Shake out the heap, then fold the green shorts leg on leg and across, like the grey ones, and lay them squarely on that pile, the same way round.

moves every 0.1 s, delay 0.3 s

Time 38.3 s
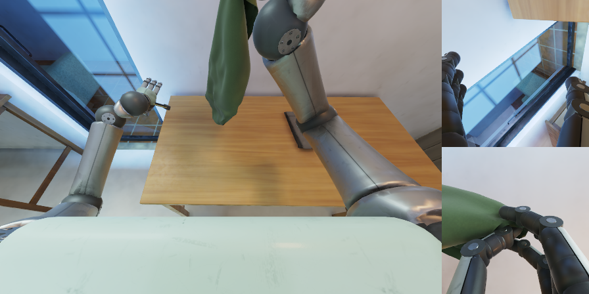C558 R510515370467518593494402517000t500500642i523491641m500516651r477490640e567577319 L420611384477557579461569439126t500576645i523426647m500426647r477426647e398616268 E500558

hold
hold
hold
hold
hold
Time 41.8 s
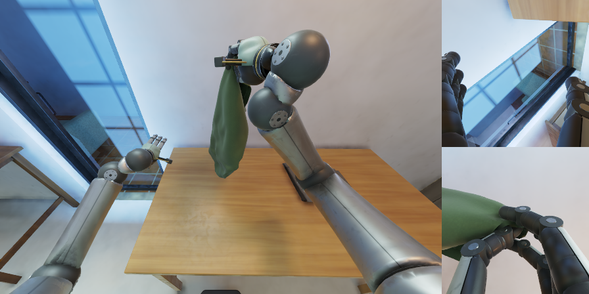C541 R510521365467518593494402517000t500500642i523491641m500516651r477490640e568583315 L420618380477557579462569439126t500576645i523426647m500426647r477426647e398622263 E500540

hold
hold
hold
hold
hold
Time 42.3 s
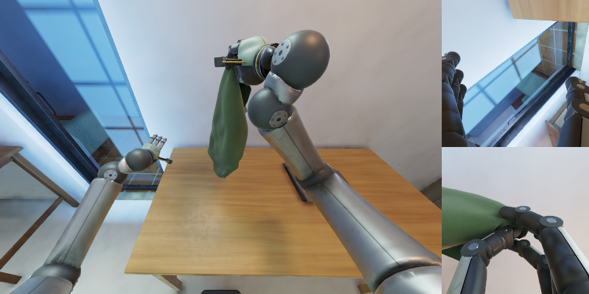C541 R510521365467518593494402517000t500500642i523491641m500516651r477490640e568583315 L420618380477557579462569439126t500576645i523426647m500426647r477426647e398622263 E500540

hold
hold
hold
hold
hold
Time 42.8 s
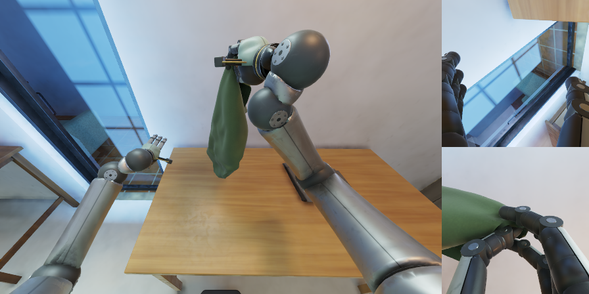C541 R510521365467518593494402517000t500500642i523491641m500516651r477490640e568583315 L420618380477557579462569439126t500576645i523426647m500426647r477426647e398622263 E500540

hold
hold
hold
hold
hold
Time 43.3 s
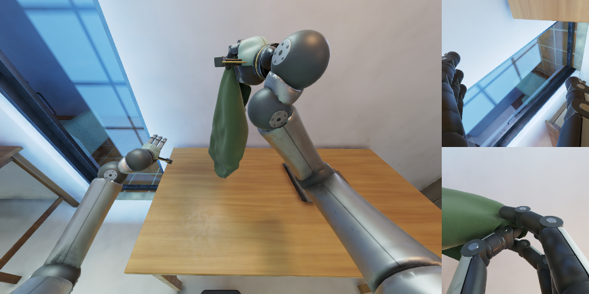C541 R510521365467518593494402517000t500500642i523491641m500516651r477490640e568583315 L420618380477557579462569439126t500576645i523426647m500426647r477426647e398622263 E500540

hold
hold
hold
hold
hold
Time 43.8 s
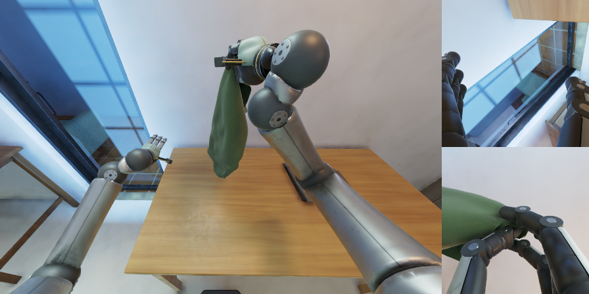C541 R510521365467518593494402517000t500500642i523491641m500516651r477490640e568583315 L420618380477557579462569439126t500576645i523426647m500426647r477426647e398622263 E500540

hold
hold
hold
hold
hold
hold
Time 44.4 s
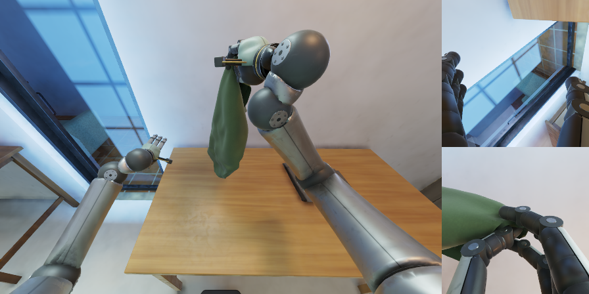C541 R510521365467518593494402517000t500500642i523491641m500516651r477490640e568583315 L420618380477557579462569439126t500576645i523426647m500426647r477426647e398622263 E500540

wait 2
L501499499
R501501498e499498499 L501496499e502496504
Re500498498 L501493499e501492503
Re500498497 L501490498e501489503
Re500499496 L501489498e502488503
Re500499495 L501486499e502486503
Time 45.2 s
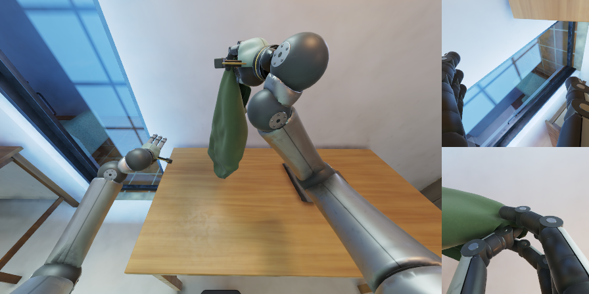C541 R510522365467518593494402516000t500500642i523491641m500516651r477490640e568584314 L420617380477557579462569439126t500576645i523426647m500426647r477426647e398623263 E500540

R501501498e500499494 L501484499e502484502
Re500498493 L501483499e502482502
Re500498492 L501481499e502480502
Re499498491 L501480498e502479503
Re497499490 L501479498e502479503
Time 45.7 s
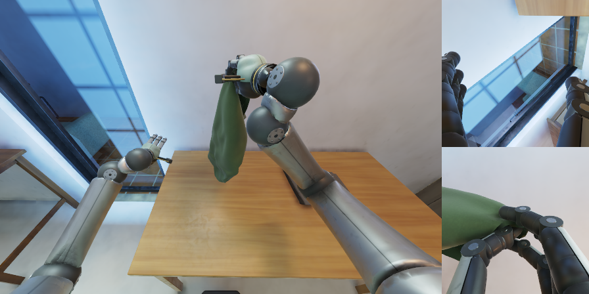C541 R510530365467518593494402517000t500500642i523491641m500516651r477490640e570590312 L420617380477557579462569439126t500576645i523426647m500426647r477426647e398624263 E500540

Re496499489 L501479499e502479503
Re494499489 L501479499e502479503
Re492500488 L501479499e502479503
Re490501487 L500480499e502479503
Re487502485 L501481499e501479502
